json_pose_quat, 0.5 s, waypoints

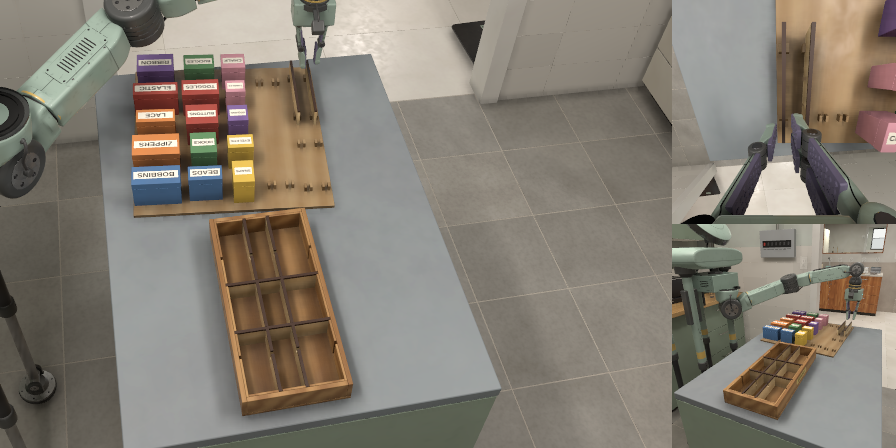R 832 269 968, 0 0 -100, -100 9 0, 18. Base. Camera 462 -1129 2136, 21 61 -76, 97 -23 8
{"arm": {"position": [0.832, 0.269, 0.968], "rotation": [0.001, 0.673, -0.740, -0.001], "gripper": 0.018}, "base": [0.000, 0.000, 0.000]}

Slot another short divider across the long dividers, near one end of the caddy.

{"arm": {"position": [0.832, 0.269, 0.922]}}
